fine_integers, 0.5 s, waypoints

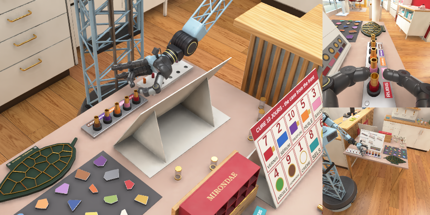R 469 -336 927, -1 -95 -32, -100 1 0, 24, tips 0 -25 158, 30 122 159, 0 22 160, -30 124 157. Base. Camera 1425 -1145 1982, -52 52 -68, 69 72 2
46931,-33646,92744,14409,-14494,10319,2379,0,-2478,15803,3034,12206,15941,0,2231,16009,-3034,12430,15719,0,0,0

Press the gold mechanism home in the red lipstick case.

44772,-34301,93307,14387,-14480,10319,2314,0,-2427,15791,3034,12572,15583,0,2255,15983,-3034,12459,15690,-13,0,1
